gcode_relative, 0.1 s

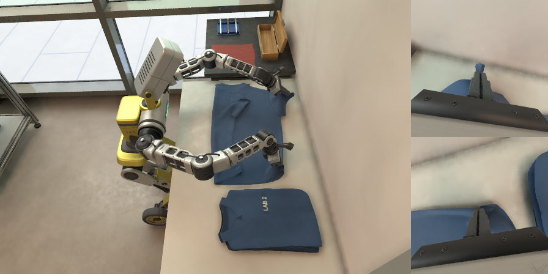R 644 -234 846, 43 -1 -90, -2 -100 0, 2. L 744 191 885, 77 -1 -64, -2 -100 0, 3. Base. Camera 372 -952 1959, -5 62 -78, 100 1 -6

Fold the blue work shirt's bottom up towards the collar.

T1 G91 G1 X-1.6 Y-0.4 Z2.0 A0.0 B-0.4 C0.0 S0.0
T2 G91 G1 X-3.4 Y0.3 Z4.4 A0.0 B0.3 C0.0 S0.0
